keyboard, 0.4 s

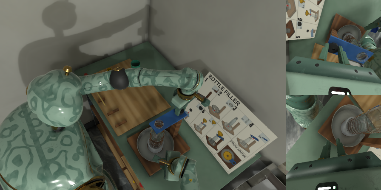R 114 929 308, -26 89 38, 11 -36 93, 20. L 183 774 491, 0 100 0, -74 0 -68, 30. Base. Camera 1845, 2 80 59, 100 -2 0

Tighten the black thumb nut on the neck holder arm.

L> d1 q14 z15
